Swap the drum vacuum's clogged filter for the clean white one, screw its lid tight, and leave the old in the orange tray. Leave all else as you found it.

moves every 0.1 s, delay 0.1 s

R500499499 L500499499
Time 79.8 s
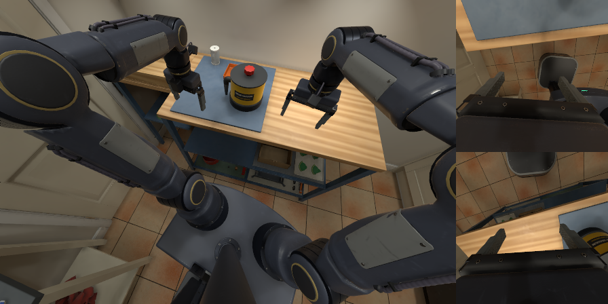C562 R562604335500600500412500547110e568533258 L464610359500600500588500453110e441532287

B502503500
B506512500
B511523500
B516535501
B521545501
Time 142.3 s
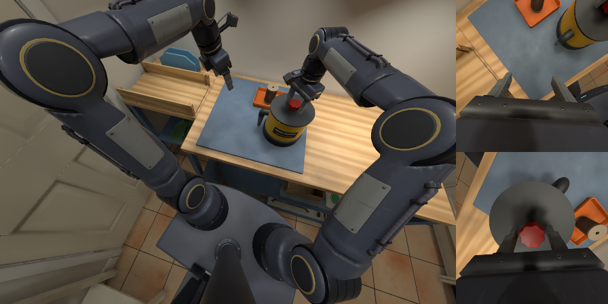C562 R565615359499600500445500584058e574547281 L497595372525595516554500416080e444532295

R500500499500444500500
R501500498500443500500
R500500498500443500500
R500499499500443500500
R500499499500444500500
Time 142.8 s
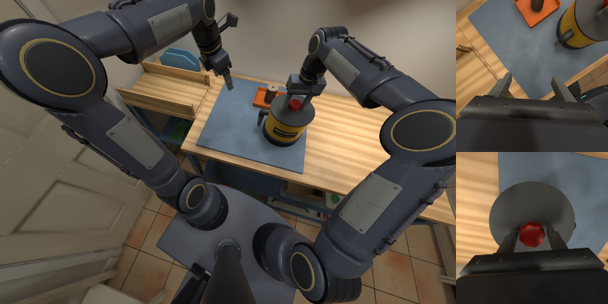C562 R565615359500600499400500496058e579550282 L497595372525595516554500416080e444532295

R501499499500442500500
R501499498500443500500
R500499499500444500500
R500500499500443500500e512509503
R500500499500442500500
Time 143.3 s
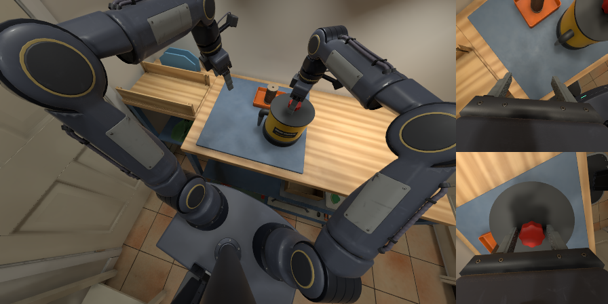C562 R565615359500600499452500413058e583552283 L497595372525595516554500416080e444532295

R501500498500443500500
R500499498500444500500
R500499499500444501500
R500499499500443501500
R500500499500442500500
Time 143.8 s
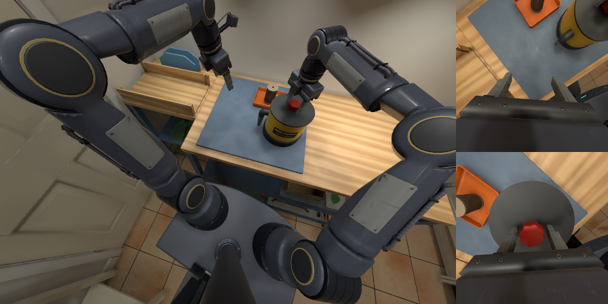C562 R565615359501600500550499414058e589556284 L497595372525595516554500416080e444532295

R500499499501443500500
R500499499500443500500
R500499498500451500500
R500500499500461500500e507508503
R500500499500476500500
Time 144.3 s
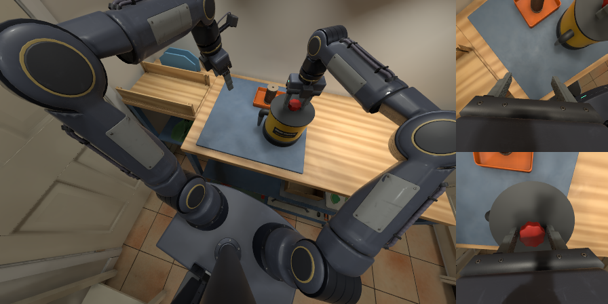C562 R565615359501600500600499496058e592559285 L497595372525595516554500416080e444532295

hold
hold
R500499498500500500472
hold
hold
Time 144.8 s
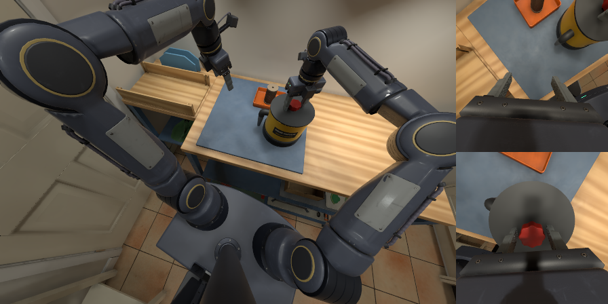C562 R565615359501600500598499518058e593561286 L497595372525595516554500416080e444532295

hold
R500499499
hold
hold
R500499499501514500500
R500499499501535500500
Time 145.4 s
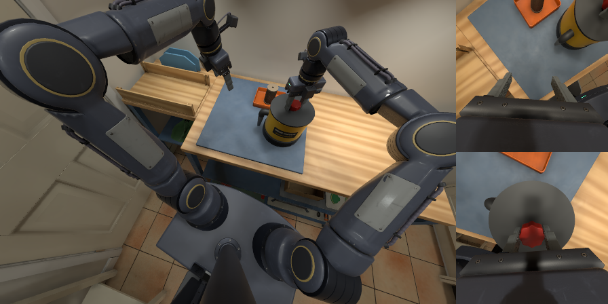C562 R565615359501600500599499516043e593561286 L497595372525595516554500416080e444532295

R500499499500550500500
R500499499500555500500
R500499499500557500500
R500499498500556500500
R500499498500556500500
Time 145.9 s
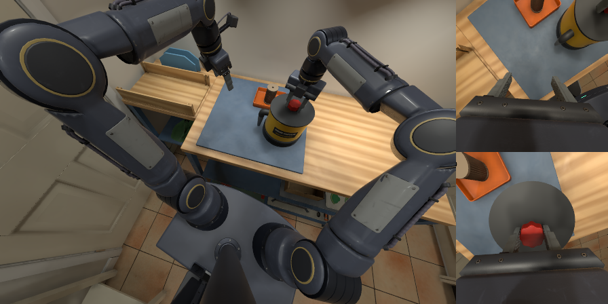C562 R565615359500600500572500431043e590557285 L497595372525595516554500416080e444532295

R500499498500556499500e493496499
R500499499500556499500
R500499499500556500500
R500499499500556500500
R500499499500556500500
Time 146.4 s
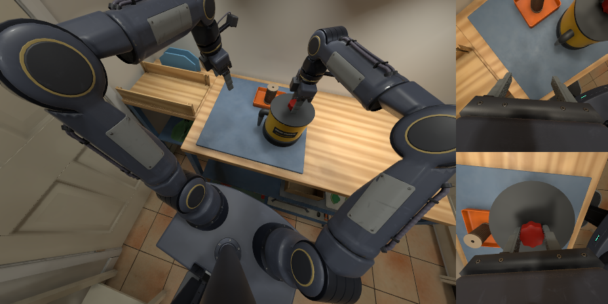C562 R565615359500600500468500405042e585553283 L497595372525595516554500416080e444532295

R500499498500557500500
R500499498499556500500
R500499498499556500500
R500499498499557500500
R500499498499556500500
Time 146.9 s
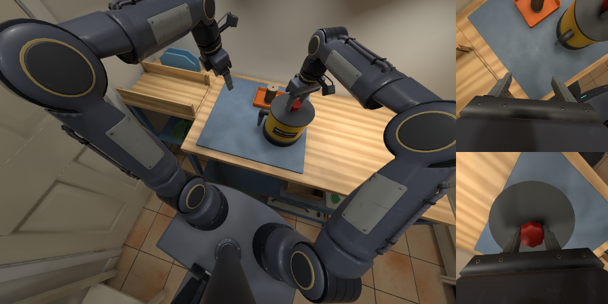C562 R565615359500600500405500469042e581550282 L497595372525595516554500416080e444532295

R500499498499557500500
R500499498499557500500e492498501
R500499498499556500500
R500499498500557500500
R500499499500557500500
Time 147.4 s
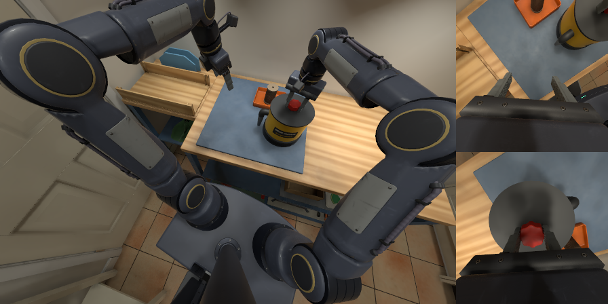C562 R565615359500600500425500566042e576548281 L497595372525595516554500416080e444532295

R500499499500557500500
R500499499500557500500
R500499499500556500500
R500499499500556500500
R500499499500556500500
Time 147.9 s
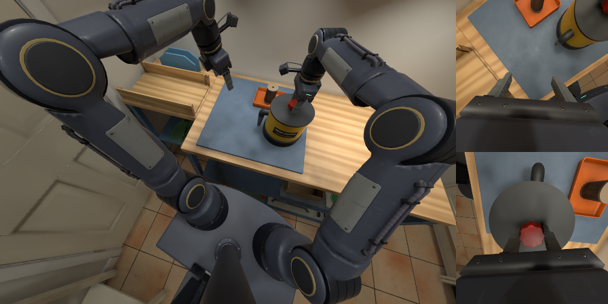C562 R565615359500600500519500598042e569546281 L497595372525595516554500416080e444532295

R500499499500556500500
R500499499500557500500
R500499499500556500500
R500499499500550500500
R500499499500539500516
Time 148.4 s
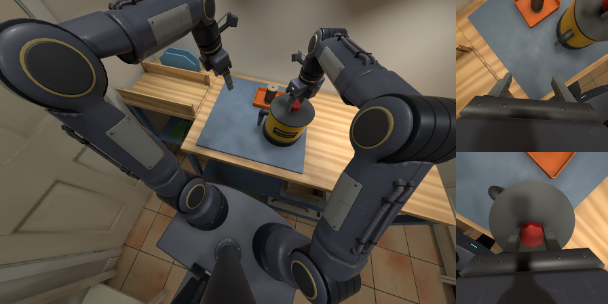C562 R565615359500600500593500536042e562545281 L497595372525595516554500416080e444532295

R500499499500524500500
Re502501501
R501499498500502500500
hold
hold
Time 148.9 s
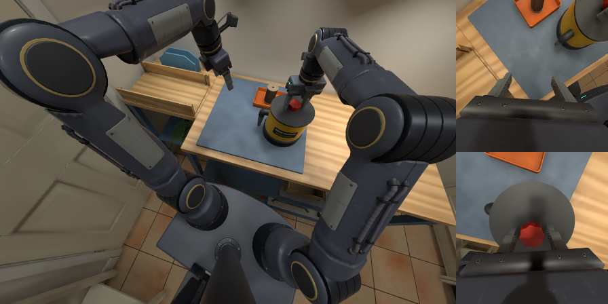C562 R565615359500600501600500507058e561545281 L497595372525595516554500416080e444532295

hold
R500500499500478500500
R500500499500456500500
R501499499500445500500
R501499498500444500500
R500499498500444500500
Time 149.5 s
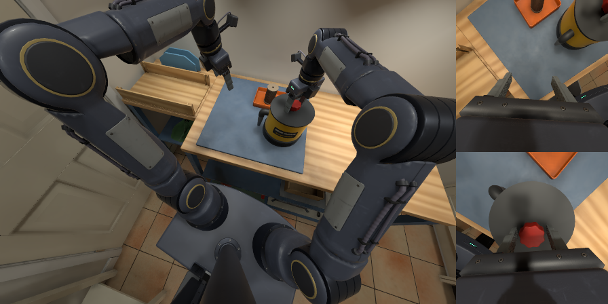C562 R565615359500600500583500555058e564545281 L497595372525595516554500416080e444532295

R500499498500444500500
R500499499500444500500
R500500499500443500500
R500500499500443500500
R501499498500443500500
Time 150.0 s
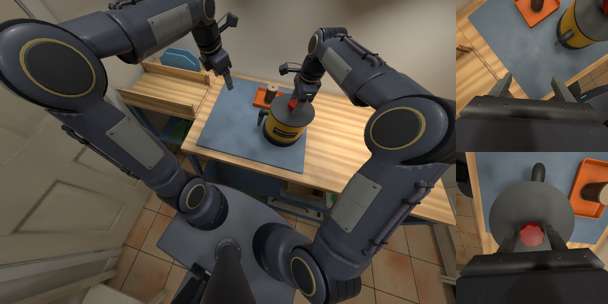C562 R565615359500600500497500600058e570546281 L497595372525595516554500416080e444532295

R500499498500444501500
R500499498500443501500
R500500499500444500500
R500500499500442500500
R500500499500443500500
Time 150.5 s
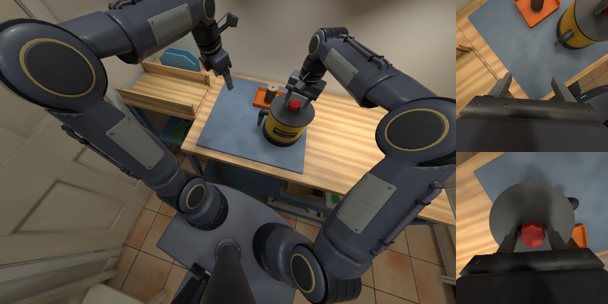C562 R565615359499600500412499548058e576548281 L497595372525595516554500416080e444532295

R501499498500442500500e513507503
R500499498500443500500
R501499499500443500500
R500499499500443500500
R500499499500444500500
